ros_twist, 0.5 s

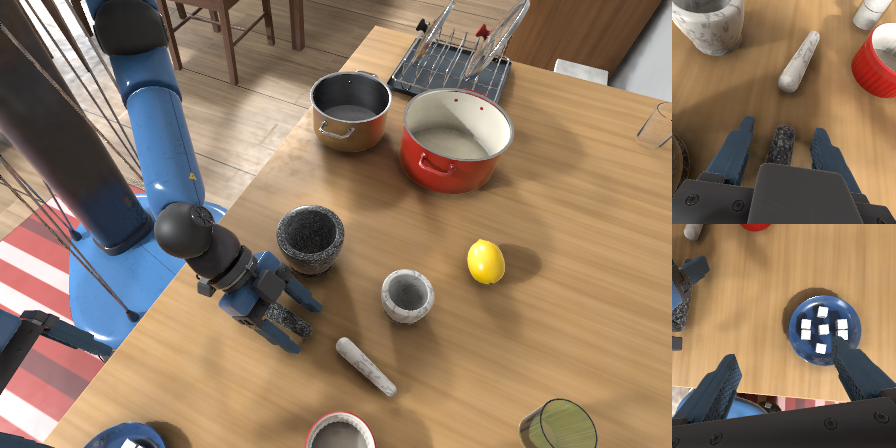R 573 -260 899, 40 22 -89, 43 -90 -2, 94. L 684 -13 781, 71 16 -68, 22 -98 0, 61. Camera 851 -164 1360, -34 47 -81, 79 61 2

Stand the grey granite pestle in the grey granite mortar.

right_twist: {linear: {x: 0.000, y: 0.000, z: 0.000}, angular: {x: 0.00, y: 0.00, z: 0.00}}
right_gripper: {position: 0.094}
left_twist: {linear: {x: 0.001, y: -0.001, z: -0.001}, angular: {x: 0.01, y: -0.01, z: 0.00}}
left_gripper: {position: 0.000}
